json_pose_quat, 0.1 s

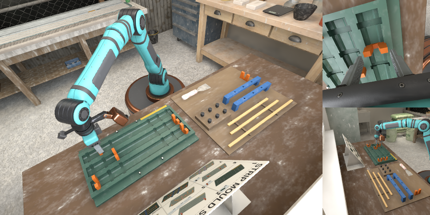R 338 -757 75, 0 0 -100, -93 36 0, 57. Base. Camera 822 -851 695, -45 50 -74, 80 59 -9
{"arm": {"position": [0.338, -0.757, 0.075], "rotation": [0.001, -0.567, 0.824, 0.002], "gripper": 0.057}, "base": [0.000, 0.000, 0.000]}

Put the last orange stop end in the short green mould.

{"arm": {"position": [0.361, -0.705, 0.096]}}
